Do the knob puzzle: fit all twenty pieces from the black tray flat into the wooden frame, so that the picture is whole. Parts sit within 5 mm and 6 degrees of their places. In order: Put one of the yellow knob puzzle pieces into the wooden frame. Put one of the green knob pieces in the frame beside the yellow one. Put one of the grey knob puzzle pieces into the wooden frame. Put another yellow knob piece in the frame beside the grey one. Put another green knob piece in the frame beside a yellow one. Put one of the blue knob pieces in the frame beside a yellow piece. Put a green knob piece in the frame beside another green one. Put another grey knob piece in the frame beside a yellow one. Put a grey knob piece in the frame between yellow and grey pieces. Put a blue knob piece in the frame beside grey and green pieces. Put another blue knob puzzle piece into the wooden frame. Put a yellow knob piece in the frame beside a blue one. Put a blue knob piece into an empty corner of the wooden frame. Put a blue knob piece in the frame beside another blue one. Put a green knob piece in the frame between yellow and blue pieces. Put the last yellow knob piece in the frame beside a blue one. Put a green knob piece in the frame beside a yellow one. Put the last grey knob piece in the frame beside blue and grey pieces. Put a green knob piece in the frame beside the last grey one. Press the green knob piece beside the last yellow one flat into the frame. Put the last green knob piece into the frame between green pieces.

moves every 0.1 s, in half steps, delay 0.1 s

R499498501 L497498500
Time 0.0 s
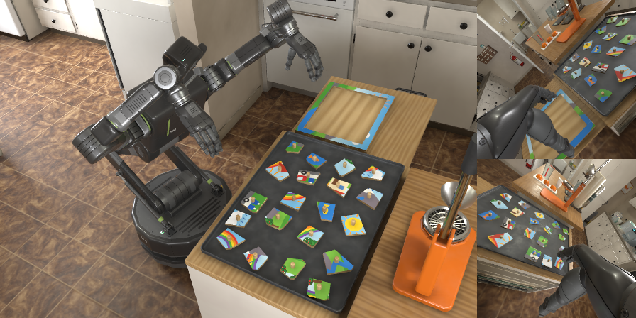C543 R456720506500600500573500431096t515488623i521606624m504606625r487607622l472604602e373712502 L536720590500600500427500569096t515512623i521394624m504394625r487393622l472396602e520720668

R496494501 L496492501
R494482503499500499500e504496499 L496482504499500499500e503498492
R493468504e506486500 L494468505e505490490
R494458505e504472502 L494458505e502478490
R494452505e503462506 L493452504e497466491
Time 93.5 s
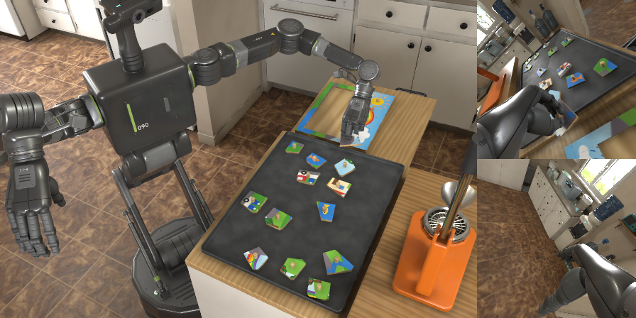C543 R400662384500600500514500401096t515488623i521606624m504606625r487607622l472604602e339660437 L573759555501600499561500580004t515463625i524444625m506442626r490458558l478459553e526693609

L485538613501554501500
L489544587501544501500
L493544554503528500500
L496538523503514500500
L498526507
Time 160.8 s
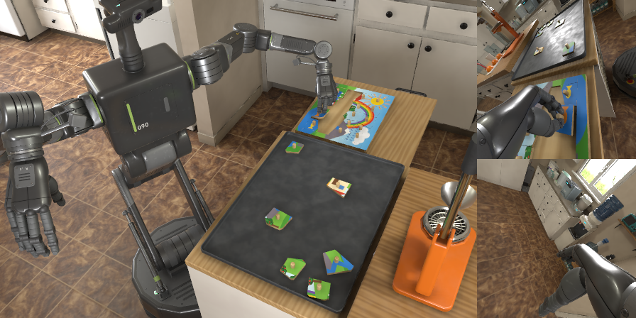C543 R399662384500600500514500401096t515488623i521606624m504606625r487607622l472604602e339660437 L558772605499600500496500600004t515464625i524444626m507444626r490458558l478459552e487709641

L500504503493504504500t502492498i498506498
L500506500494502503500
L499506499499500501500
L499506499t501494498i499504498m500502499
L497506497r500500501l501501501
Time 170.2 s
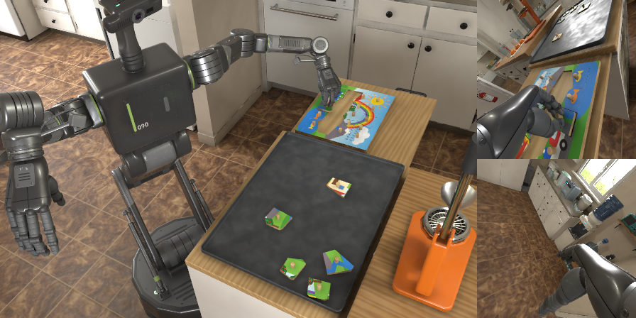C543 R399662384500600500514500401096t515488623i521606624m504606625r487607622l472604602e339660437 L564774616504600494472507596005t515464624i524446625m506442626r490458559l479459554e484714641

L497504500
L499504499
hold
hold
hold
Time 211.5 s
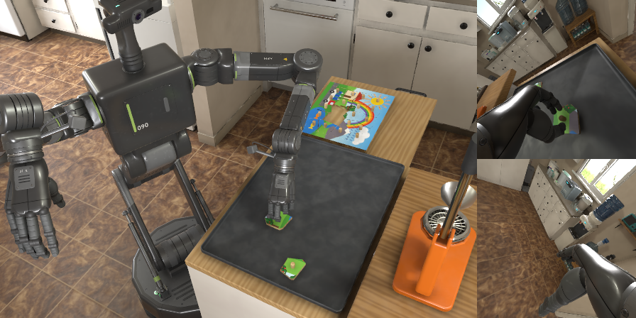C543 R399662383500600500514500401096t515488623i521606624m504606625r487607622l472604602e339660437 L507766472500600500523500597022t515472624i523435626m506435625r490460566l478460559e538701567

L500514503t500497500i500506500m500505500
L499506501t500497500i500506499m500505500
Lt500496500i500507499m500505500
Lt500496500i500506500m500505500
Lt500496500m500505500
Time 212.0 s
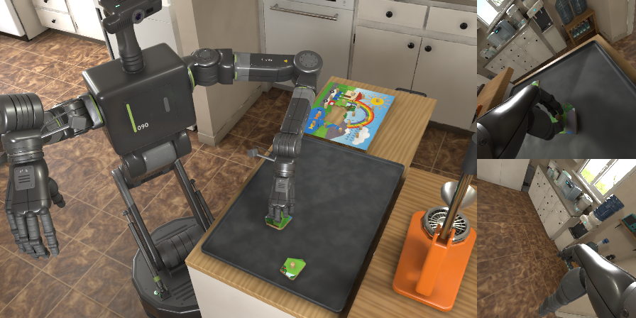C543 R399662383500600500514500401096t515488623i521606624m504606625r487607622l472604602e339660437 L507770472500600500523500597007t515467624i524446625m506443626r490460566l478460559e538702567

L500496503t500498499i500501499m500501499
L500488503t501493498i499502498m500503498r500499498l501500498
L501474504r500500497
L507456507500494500500t501492498i499503499m500504498r500500497l501500497
L519446518500484500500t500493498r500500497
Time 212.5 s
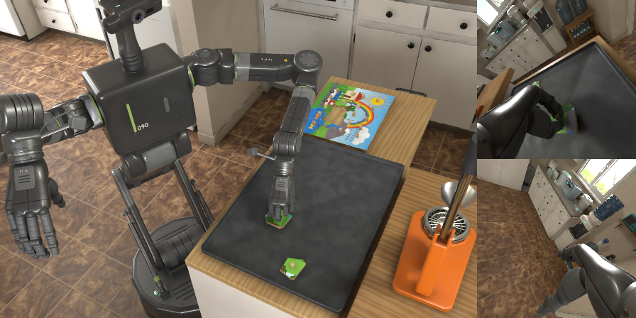C543 R399662383500600500514500401096t515488623i521606624m504606625r487607622l472604602e339660437 L507767472500600500523500597005t515465624i523447625m506444625r490460564l479460558e538701567

L544454538500466500500r500500497l500500498
L567468560500448500500r500500497l500500498
L587484580500432500500
L595492592500422500500r500499498l500499498
L595498601500416500500
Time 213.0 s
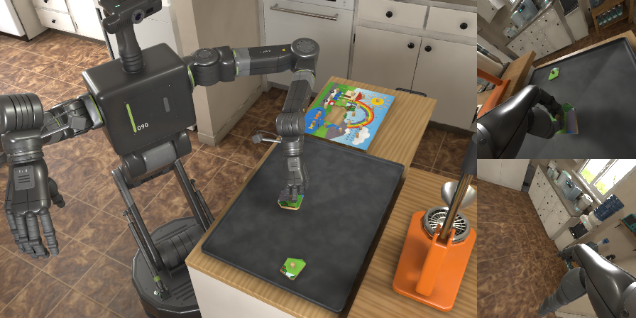C543 R399662383500600500514500401096t515488623i521606624m504606625r487607622l472604602e339660437 L520758483500600500489500599004t515465624i523447625m506444625r490460560l479460554e536697583

L587498602500416500500
L585498604501416499500r499499499l500499499
L579500607501416499500
L572500608501416499500
L567498610501416499500
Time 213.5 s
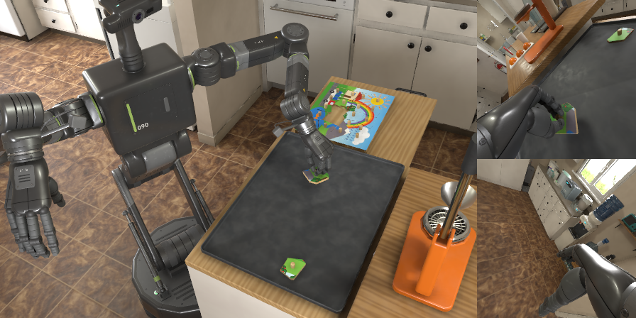C543 R399662383500600500514500401096t515488623i521606624m504606625r487607622l472604602e339660437 L542758509499600500426500567004t515465624i523447625m506444625r490458558l478459553e530694603

L562498612500416500500e476492542
L557498616500416500500e478498540
L552500619503416500500
L547498623503414500500
L540502627501414501500
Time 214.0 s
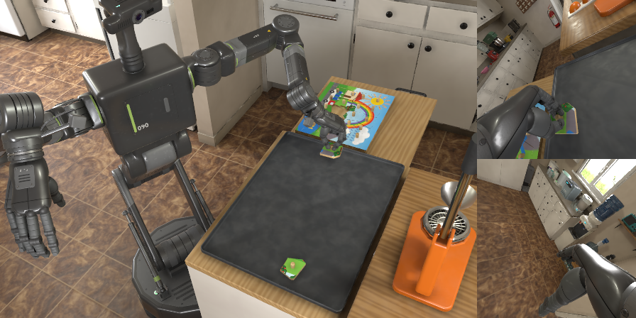C543 R399662384500600500514500401096t515488623i521606624m504606625r487607622l472604602e339660437 L558758537500600499400500500004t515465624i523447625m506444625r490458558l478458552e523692615

L534502627501416501500
L527508628501418501500
L523516632503416500500e480502522
L517522635503416500500
L513524631501420501500
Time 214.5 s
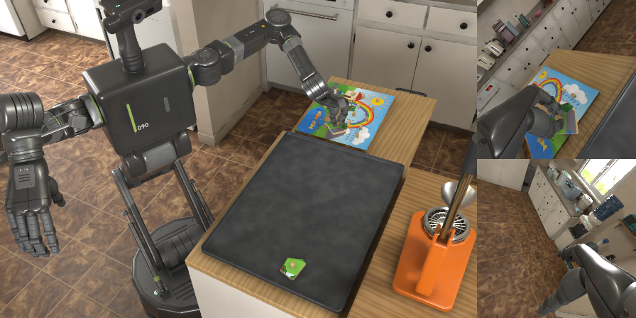C543 R399662384500600500514500401096t515488623i521606624m504606625r487607622l472604602e339660437 L567760570500600499426500432004t515465624i523447625m506444625r490458558l478458552e516690622

L508528616500428500500
L503532596501442499500
L500538561503462500500
L500538533501480501500
L500528508
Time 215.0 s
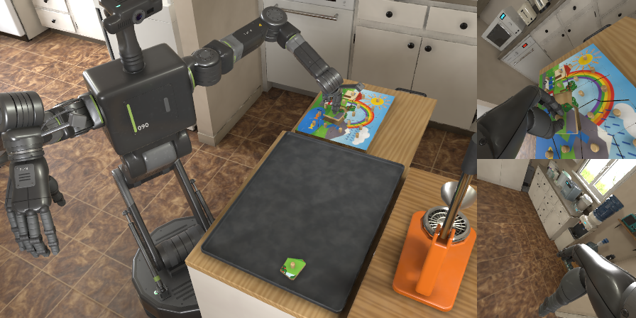C543 R399662384500600500514500401096t515488623i521606624m504606625r487607622l472604602e340660437 L569769598500600500476500403004t515465624i523447625m506444625r490458558l478458552e514690625

L499514501
hold
hold
L499498499
hold
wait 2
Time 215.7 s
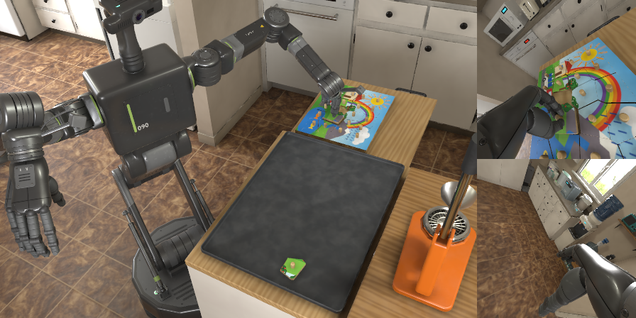C543 R400662384500600500514500401096t515488623i521606624m504606625r487607622l472604602e340660437 L570773598500600500477500403004t515465624i523447625m506444625r490458558l478458552e514690624

hold
L499496496
L497496494
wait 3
L500500500
L504502502504504502500
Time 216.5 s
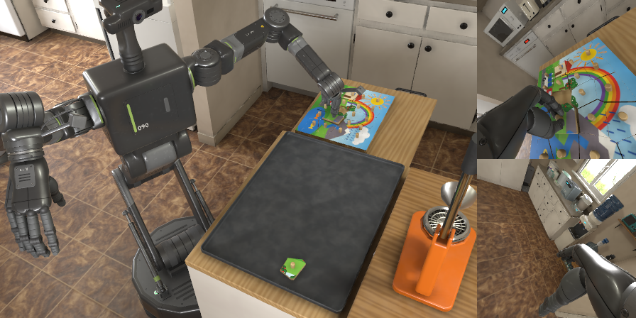C543 R399662384500600500514500401096t515488623i521606624m504606625r487607622l472604602e340660437 L570772598500600500477500403004t515465624i523447625m506444625r490458558l478458552e514690624

L506502503506506503500
L503504503
L500504500
L499506499
L497506497
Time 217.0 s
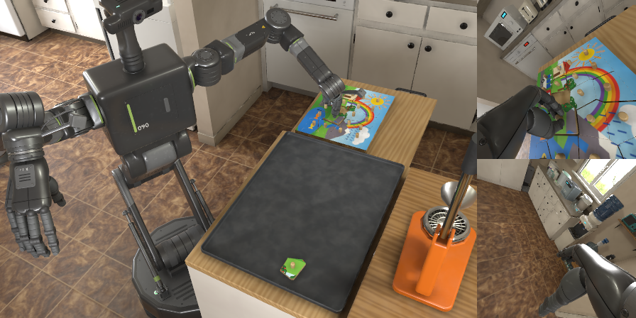C543 R400662384500600500514500401096t515488623i521606624m504606625r487607622l472604602e340660437 L570774599498600502474502403004t515465624i523447625m506444625r490458558l478458552e516690623

L496506496
L496504496
L497502497
hold
L499498499
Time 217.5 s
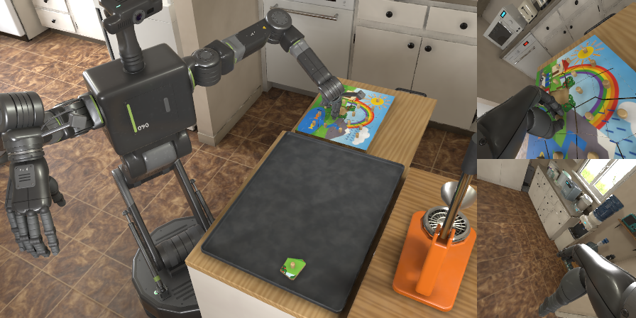C543 R399662384500600500514500401096t515488623i521606624m504606625r487607622l472604602e340660437 L570776598499600502474502403004t515465624i523447625m506444625r490458558l478458552e516690622

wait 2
L497500497t500497499i500501499m500502499
L497500497499502501500t500499500i500501500m500501500
L497500497t500501500i500499500m500499500
Lt500502500i500498500m500498500
Lt500503500i500498500m500498500
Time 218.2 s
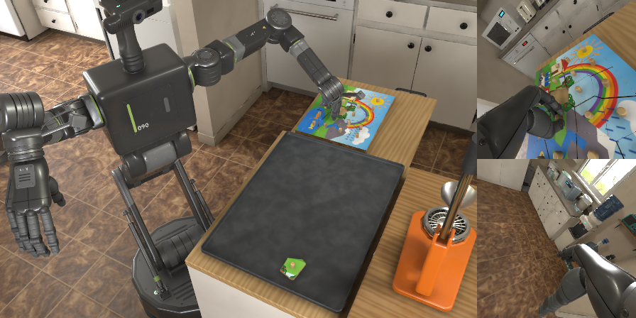C543 R399662384500600500514500401096t515488623i521606624m504606625r487607622l472604602e340660437 L570776598498600501473501404007t515466624i524446625m506443626r490458558l478458552e516690622

L499496499t500503500i500497500m500497500
L499486499t500508500i501488500m500491500r500500502l500501502e493506510
L499472501i500487499l500500503e488504511
L505456511499502499500t500504500i500491500r501503504l500502505e483496516
L512452527501504499500i499497500r501502504l500501503e477492522
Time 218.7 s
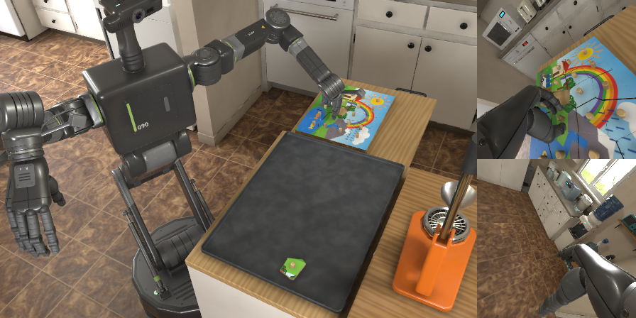C543 R400662384500600500514500401096t515488623i521606624m504606625r487607622l472604602e339660437 L570773598498600501473501404026t515474624i524433625m506433626r490459560l478459555e515691624

L532454555497508497500e466492532
L543474581497514497500i500501500r500500502l501500502e464492531
L549492593497516497500r499499503l501501502e471496525
L547506585500516497500r500500502l500500501
L534516556501512499500r500499501l500500501
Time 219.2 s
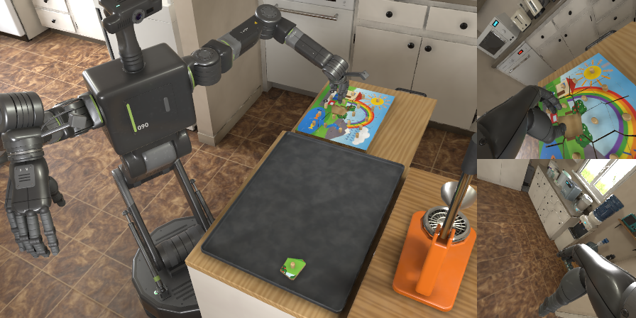C543 R399662384500600500514500401096t515488623i521606624m504606625r487607622l472604602e339660437 L581767617500600499463499407027t515474624i524432625m506432626r490460565l479461559e507689631

L517524530
L507520510
L501512501
L499504499
hold
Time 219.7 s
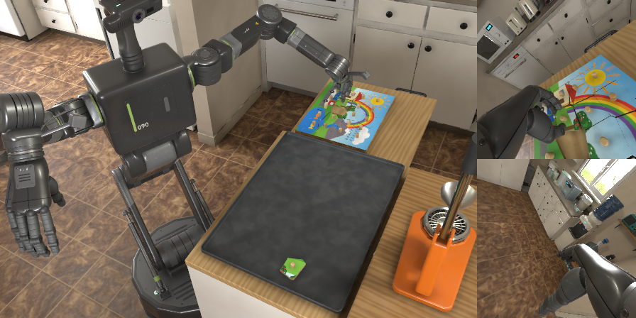C543 R399662384500600500514500401096t515488623i521606624m504606625r487607622l472604602e339660437 L583771621500600500460500408027t515474624i524432625m506432626r490460566l479460560e508689630

hold
L500506497t500498500i500502500m500504499
L500512497t500495500i500504500m500506499
L499518499i500504500
L499518499t500496500i500504500m500505500
L499514499t500496500i500504500m500504500
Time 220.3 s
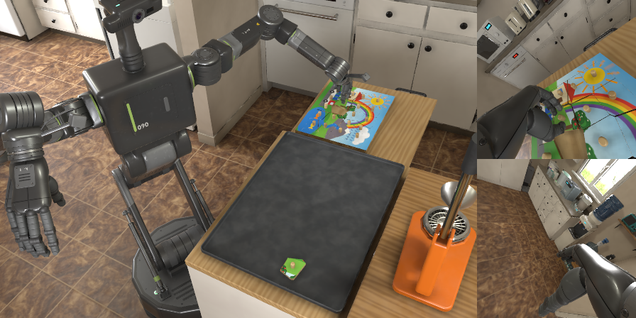C543 R399662384500600500514500401096t515488623i521606624m504606625r487607622l472604602e339660437 L583774621500600500460500408018t515470624i524436625m506438625r490460566l479460560e509690629

L499506499i500504500m500504500
Lt500496500i500505500m500505500
Lt499496500i500505500
Lt499496500i500505500m500505500
Lt500501500i500505500m500499500
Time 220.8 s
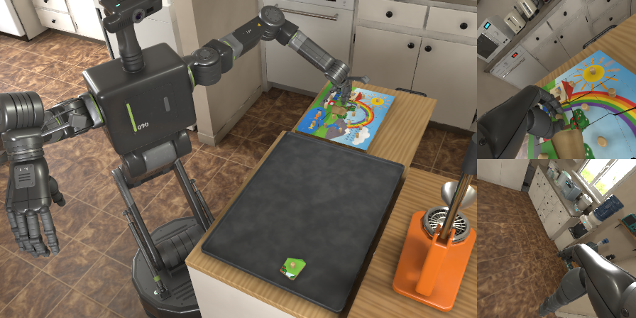C543 R399662384500600500514500401096t515488623i521606624m504606625r487607622l472604602e339660437 L583776621500600500460500408007t515465625i524443625m506444626r490460566l479460560e510690628

L501488499500496500500t500498499i499501499m500501499
L501480499497490500500t500493498i499502499m500503498r500500499l500500499
L501478499499490499500i499500499r500500497l500500497
L500482500500492500500i500502499
Lr500500497l501500498
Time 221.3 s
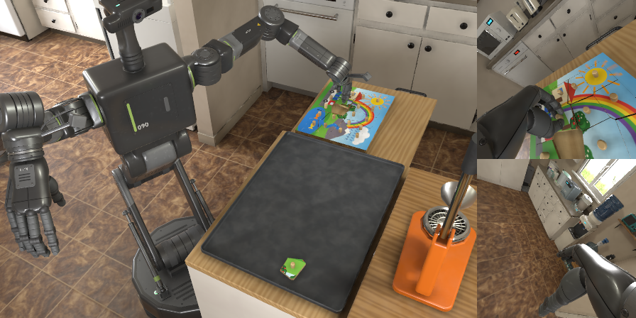C543 R399662384500600500514500401096t515488623i521606624m504606625r487607622l472604602e339660437 L584773622500600499465500406005t515464624i524444625m507444625r490460564l478460558e510690628

Lt500495499r500500497l501499498
Lr500499498l500499498
hold
L499496499
L499498499501500501500
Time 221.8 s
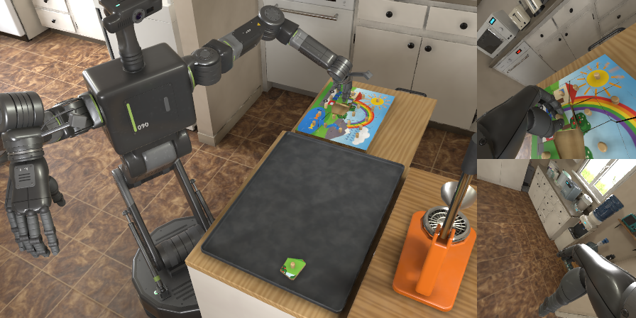C543 R399662384500600500514500401096t515488623i521606624m504606625r487607622l472604602e339660437 L584772622500600500466500406005t515465625i524444625m507444625r490459560l478459555e510690628

L499500499503502503500
L500506500503504506500
L500508500
L499510499
L499508499
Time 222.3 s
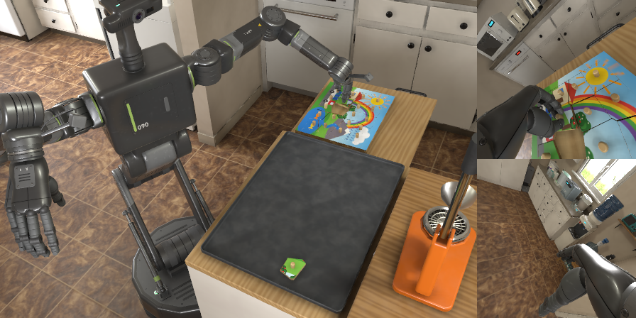C543 R399662384500600500514500401096t515488623i521606624m504606625r487607622l472604602e339660437 L584774622497600501464500407005t515465625i524444625m507444625r490459560l478459555e511690627

L500506500
hold
L500502500
hold
hold
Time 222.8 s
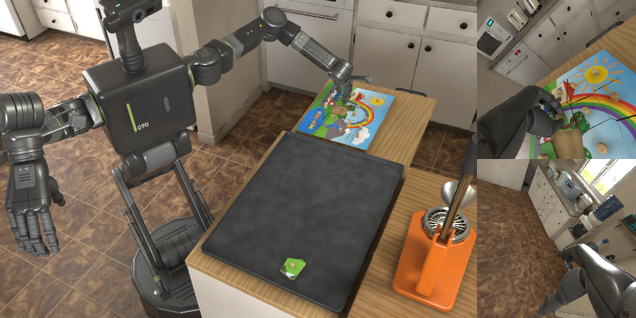C543 R399662384500600500514500401096t515488623i521606624m504606625r487607622l472604602e339660437 L584776622497600501464500407005t515465625i524444625m507444625r490459560l478459555e512690626

hold
L499498499499500499500t500497499i499501500m500502499
L497500500496500498500t500499500i500501500m500501500
Lt500501500i500499500m500499500
Lt500502500i500498500m500498500
Lt500502500i500497500m500497500
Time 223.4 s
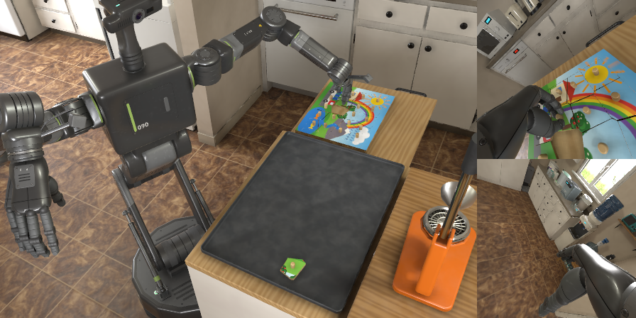C543 R399662384500600500514500401096t515488623i521606624m504606625r487607622l472604602e339660437 L584776622498600499465498407007t515466625i524443625m507443625r490459560l478459555e511690627

L501496499t500503500i500497500m500497500
L500486497t500507500i500492500m500492500r500500502l500500501
L499474496t500507500i500491500m500491500l500500502
L495458489500502500500e481498515
L488448473500506500500r500500502l500500502e480496516
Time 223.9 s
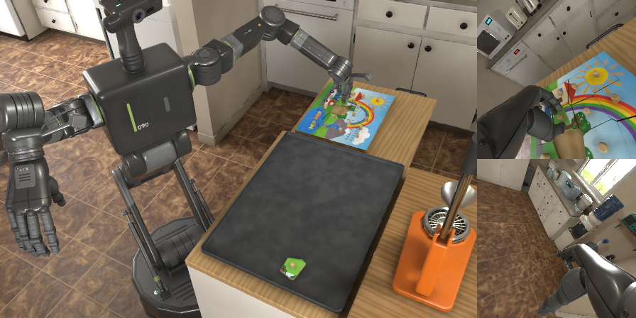C543 R400662384500600500514500401096t515488623i521606624m504606625r487607622l472604602e339660437 L584772622498600499464498407026t515474625i524433625m507433625r490459562l478459556e510690628

L478450441501514499500e483496514
L469462411501522499500r499500502
L461474386500530497500r500501502l501501502
L457480373499534499500
L455484367500534500500
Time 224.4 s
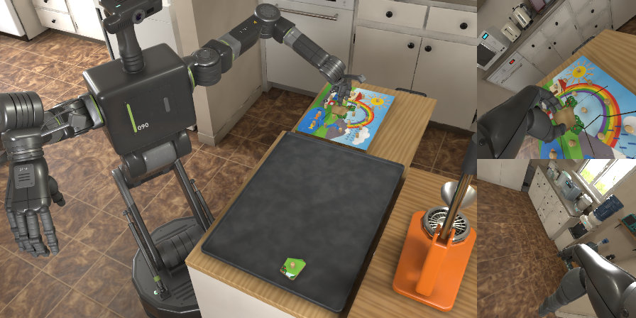C543 R399662384500600500514500401096t515488623i521606624m504606625r487607622l472604602e339660437 L576763599499600499446499416027t515475625i524432625m507432625r490460565l479460559e508688630

L455486367500534500500
L455486367500534500500
L453486368499534499500
L453486368500536500500
L454488370500534500500
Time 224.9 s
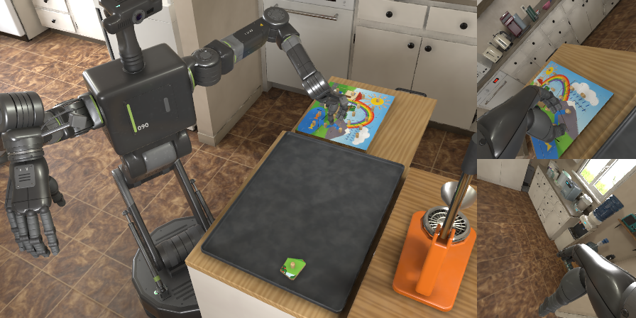C543 R399662384500600500514500401096t515488623i521606624m504606625r487607622l472604602e340660437 L564760567500600500423500436027t515475625i524432625m507432625r491460566l479461559e517690621

L455492367500534500500
L455496367500534500500
L453498368500536500500
L453498368500536500500
L453498368499534501500e546514400
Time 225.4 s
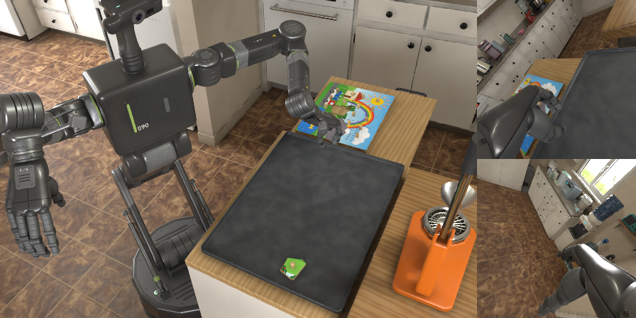C543 R400662384500600500514500401096t515488623i521606624m504606625r487607622l472604602e340660437 L552759533501600500407501462027t515475625i524432625m507432625r491460566l479461559e531695601

L454498370499534501500
L454496370499534499500
L452500370500536500500
L453498371500534500500
L453498368499534501500e508508388
